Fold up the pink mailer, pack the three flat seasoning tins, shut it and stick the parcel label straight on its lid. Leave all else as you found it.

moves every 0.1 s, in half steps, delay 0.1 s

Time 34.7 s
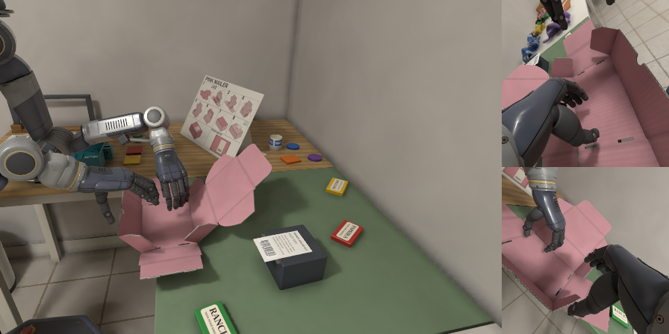C527 R434608400527595513581470550096t515491624i521605625m504603625r487602622l473599605e346598331 L444622441500600496445503583058t515489624i521416625m504416625r488415622l472413609e361597457

R478548556507500504500m500503500 L471432528483446504500
R481548553507500504500t500499500i500503499 L452464536477444501500
R483548545505502503500 L439486541475442500500
R489546538 L432496541475442500500
R493544529502502500500 L430500541476444498500
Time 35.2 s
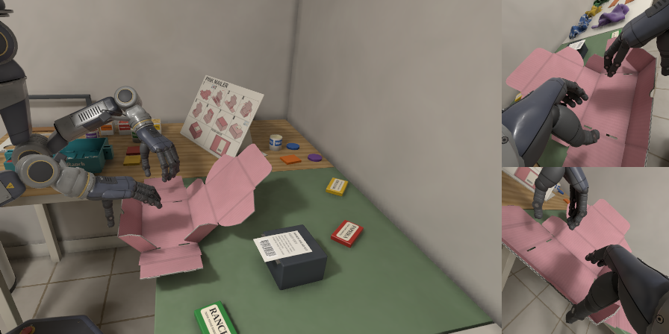C527 R429620413524596517583471548096t515487623i521604625m504606625r487607622l472605602e348598330 L433612449505598478413515547060t515490624i521416625m504416625r488415622l472413609e349599449

R494544523 L430500541476444498500
R495544519500502500500 L430498541476444498500
R496544517500502500500 L435504538478448499500
R496542517 L462534520484466500500
R496540516500502500500 L489564502491486502500
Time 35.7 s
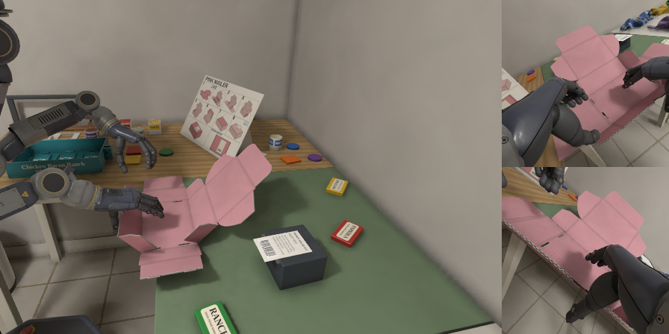C527 R428633419524596517584471547096t515488623i521604625m504606625r487607622l472605602e351599332 L416613459522591464403521494060t515490624i521416625m504416625r488415622l472413609e331596427

R500534510 L499578496496496501500
R501530504 L505574497496498499500
R498528501 L520544509496500499500
R496524499 L538508520498500500500
R497518497 L550484514
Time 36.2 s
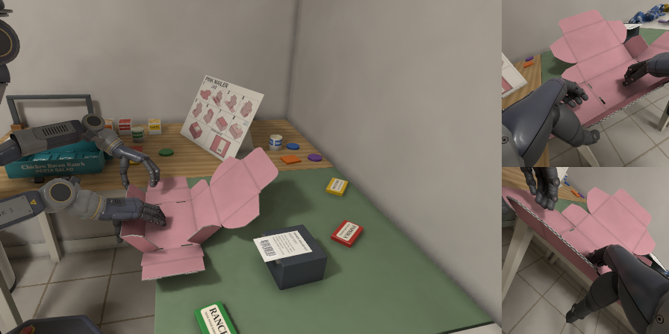C527 R428641421525595518584470546096t515488623i521605625m504608625r487607622l472605602e353599333 L419628460523588460403521489060t515490624i521416625m504416625r488415622l472413609e329595424

R499516498 L555474501500500502500
Rm501497501 L557474485501500506500
Rm501495501 L553480468500500510500
Rm501495502 L544488455499500512500
Rm501495502 L533494448499500514500t502499500
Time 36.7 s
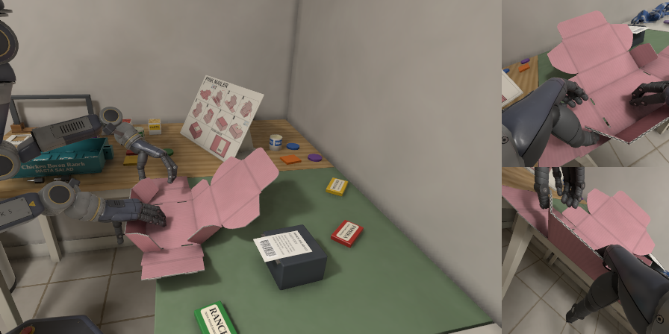C527 R428641421526595518583468545096t515488623i521606624m503609624r487607622l472605602e353599332 L433623457518590459402515489061t513492624i521416625m504416625r488415622l472413609e335598435

Rm501494502 L525498447499500512500t503498500
L519502457498498508500
Rm501493502 L507512514t504498500
L495524571500500502500
Rm501492503 L494528601499502504500
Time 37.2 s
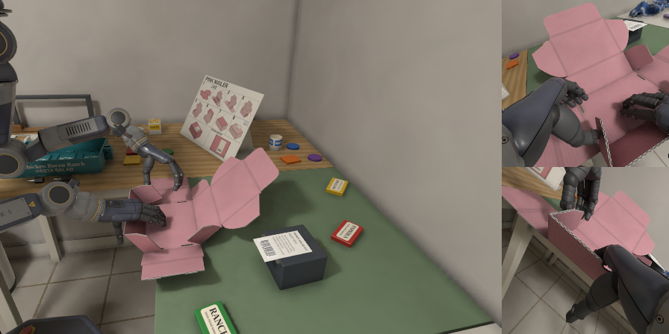C527 R428641421526595518583468545096t515488623i521606624m504609624r487607622l472605602e353599332 L438625452511590458401507489059t516490624i521416625m504416625r488415622l472413609e338599440

L499524607500506508500t499501500
Rm501491503 L511514606500510516500
Ri501501500m501491502 L528506597496514526500e584484603
L555504569491510537500
Ri500501500m501491502 L578504542491504545500t499500500
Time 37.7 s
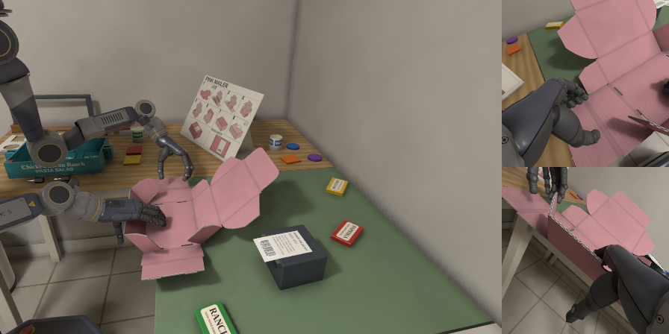C527 R428641421527595518583468545096t515488623i521606624m504608625r487607622l472605602e352599332 L441629479493589455400491497060t516491624i521416625m504416625r488415622l472413609e355598456

Rm501491502 L584502517491502543500
Rm501491502 L575502506491500537500
Rm501491502 L561502496492498531500
Ri500501500m501490502 L530496477497498520500
L497490460
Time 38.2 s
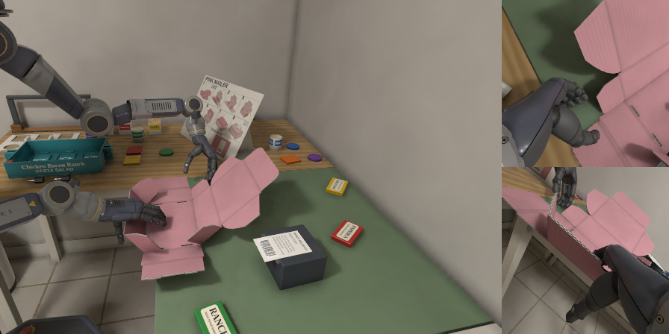C527 R429641422527595518583468545096t515488623i521605624m504607625r487607622l472605602e352599332 L459630482462576448410456501060t515491624i521416625m504416625r488415622l472413609e384580477

L470478464
L455466475
L456462469499500498500
L465466457499498494500i500501500
Rm502489502 L479472443502494490500i500502500
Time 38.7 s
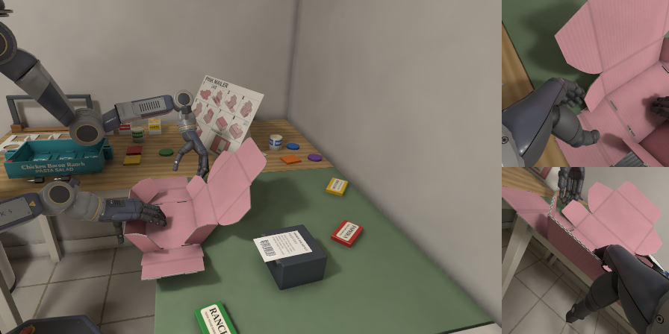C527 R429641422527595518583468545096t515488623i521606624m504607625r487607622l472605602e352599332 L450621471464578448409458499061t515491624i521414625m504416625r488415622l472413609e375588470

L491482436503492488500
L499490436503490486500
L503496439503490486500i501500500
L505498446503494488500
Rm501489502 L503498455503498488500
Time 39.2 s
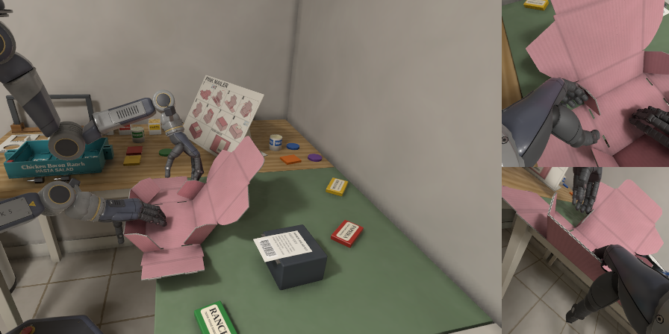C527 R429641421527595518583468545096t515488623i521606624m504607625r487607622l472605602e352599332 L450619456477583449406468491060t515491624i520417625m504416625r488415622l472413609e368594462

L479482476512502476500
Rm501488502 L450466496524502463500
L433462512527500455500
L430468524529498456500i500499500
L430484541533494459500
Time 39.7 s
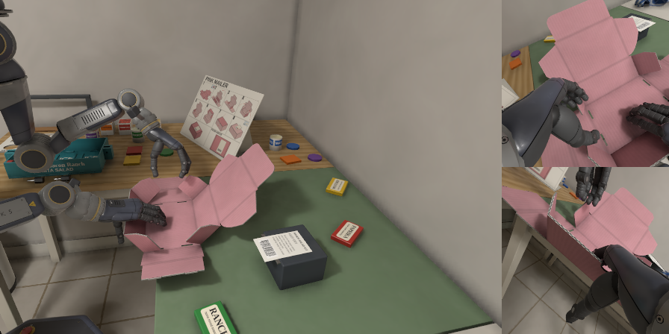C527 R429641421527595518583468545096t515488623i521606624m504607625r487607622l472605602e352599332 L441613454504593464401499488060t515491624i521417625m504416625r488415622l472413609e351599450

L431498555534492461500
L431508563534490463500
L436510560531490466500
Rm500488502 L459508539519492480500
Rm500487502 L486504515
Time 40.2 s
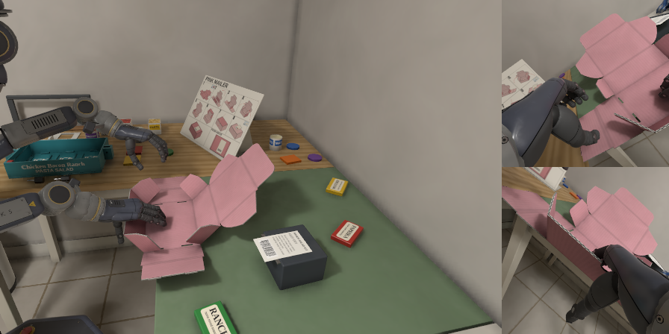C527 R429641421527595518583468545096t515488623i521606624m504607625r487607622l472605602e353599333 L424613470538592494408537485060t515491624i521416625m504416625r488415622l472413609e325594424

L500502502
hold
hold
Rm501487502
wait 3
L490532522508498485500e491490477
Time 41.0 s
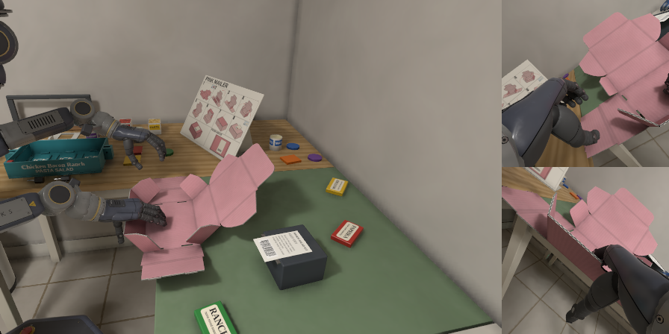C527 R429641421527595518583468545096t515488623i521606624m504607625r487607622l472605602e353599333 L424613470539592496409538485060t515491624i521416625m504416625r488415622l472413609e324593422

Rm501486502 L480566549515494471500e483482467
L475584553518492469500e489488477
L479588544516492477500
L493584529510494486500
L509570515
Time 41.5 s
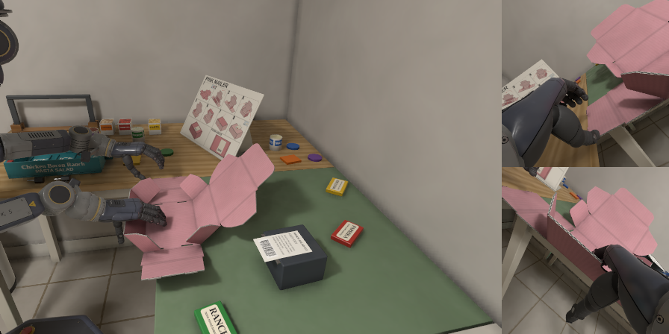C527 R429641421527595518583468545096t515488623i521606624m504607625r487607622l472605602e353599333 L420629481556583508419556486060t515491624i521416625m504416625r488415622l472413609e322591418

L523538508
L533502510502504500500
L528466505502508500500
L515438498504510499500
L506420485510510502500
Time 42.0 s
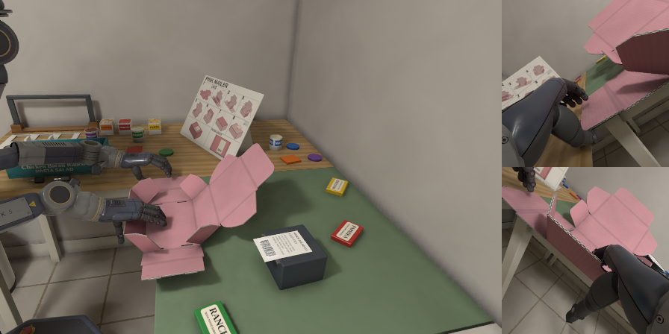C527 R429641422527595518583468545096t515488623i521606624m504607625r487607622l472605602e353599333 L426636484558581508420559489060t515491624i521416625m504416625r488415622l472413609e326594423

L507410471517512504500
Rm500486502 L512408451518516509500
L518412436516518512500
R498514491493490511500 L521426431511516513500
R506512485490472516500m501485502 L521442433507512514500
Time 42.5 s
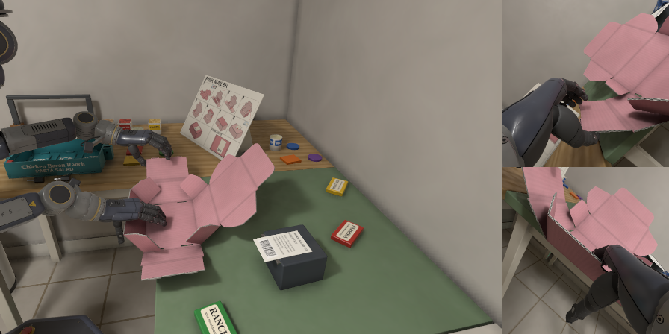C527 R429641422527595518583468545096t515488623i521606624m504607625r487607622l472605602e353599333 L429612474554583512416554507061t515492624i521416625m504416625r488415622l472413609e322593423

R511510480487462518500 L518454436505510514500
R513510479485456519500 L517470447503506511500t501498501
R515510479485452521500m501488503 L515486456502500509500
R515510479484448523500m501490503 L514494460502498509500
R517510480482444522500m500492503 L516496461502498511500
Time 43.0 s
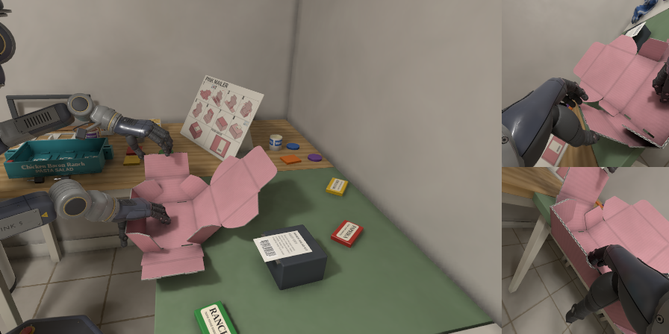C527 R432639418513598517565479573096t515488623i521606624m504602625r487607622l472605602e354599336 L433602458546588513411544516060t514491625i521416625m504416625r488415622l472413609e322594427

R518512478480440524500m500494502 L517496457502500511500
R518512478480438524500m500496502 L517496455502500511500
R513512479482446522500m501497502 L509498480e511504505
R504516484486468517500m501497502 L489506536498500491500t502499499e488492472
R496518491t499501500m502497502 L466512578494502484500e476484457
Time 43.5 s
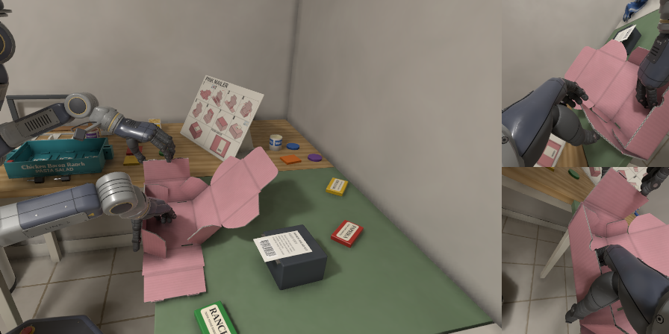C527 R438636413494600507523495597096t516487623i521606624m503603626r487607622l472605602e372598346 L436601449538591515408536516060t515491625i521416625m504416625r488415622l472413609e326596432

L445504573486500490500
Rm503496502 L444492542479496503500
Rm503496502 L482484500466496522500
Rm503497502 L524484477454494538500t499501500
Rt498499500 L551494484446490542500
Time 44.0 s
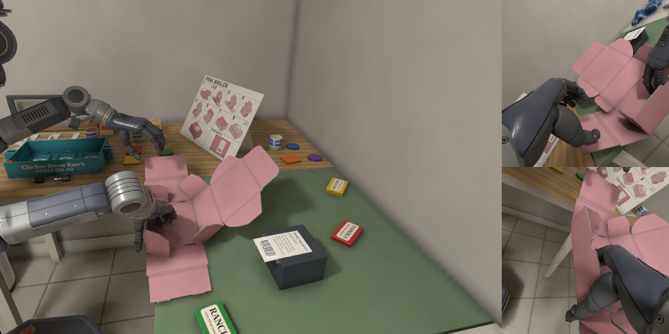C527 R438636412492600506519496598096t516488623i521606624m503605626r487607622l472605602e375598347 L426600460538592499408538508059t516490624i521416625m504416625r488415622l472413609e326595427

L564502499445486540500
Rm503497501 L571510511444484536500
L574516518443482531500
Rt499501500 L577520523443480531500
L575526522445480530500
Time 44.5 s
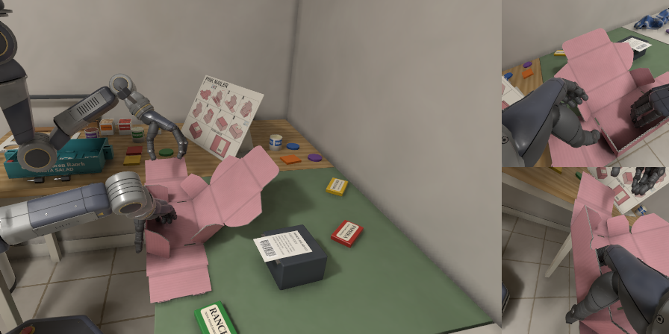C527 R438636412492600506519496598096t515487623i521606624m504606625r487607622l472605602e374598346 L442602458508588453401501485060t515490624i521416625m504416625r488415622l472413609e353599453

Rt499501500 L571548520457484523500
L562564515471488516500
Rm503498502 L535544509486492507500
Rt500501500
Rt500502500
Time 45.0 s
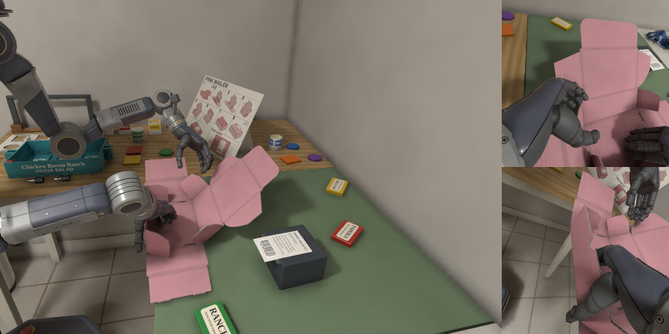C527 R438636412492600505519496598096t515488623i521606624m504605625r487607622l472605602e374598346 L459612462500567426406475478060t515491624i521416625m504416625r488415622l472413609e367594462

Rm503499502 L498502500
L500502500500500500500
Rt500502500
hold
Rt499502501m502499501
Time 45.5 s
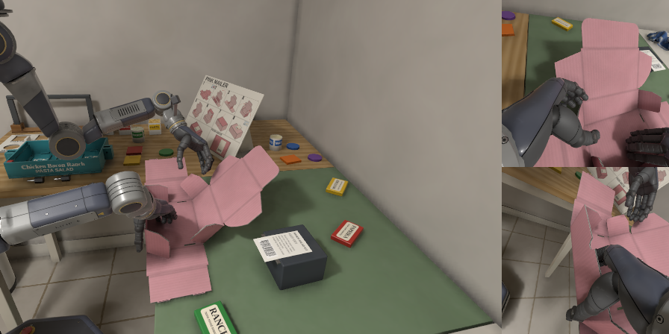C527 R438636412492600505520496598096t516492623i521606624m504606626r487607622l472605602e375598346 L459612462501567426406476477060t515491624i521416625m504416625r488415622l472413609e367594462

Rt499502501
Rm502500501
Rt499501500
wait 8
Rt498500499
Rm503500501
hold
Rt500500501
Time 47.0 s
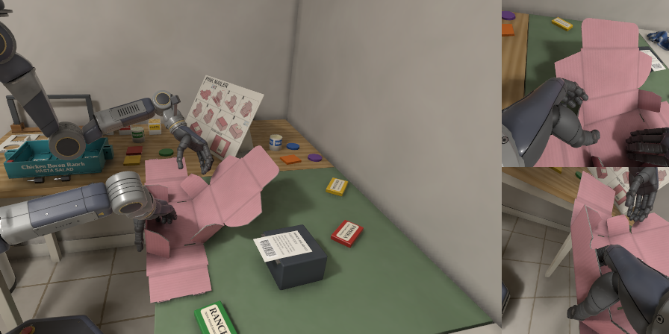C527 R438636412492600505519496598096t515493623i521606624m504606625r487607622l472605602e375598346 L459612462501567426406476477060t515491624i521416625m504416625r488415622l472413609e367594462

Rm502501502
hold
hold
Rt499500499
hold
hold
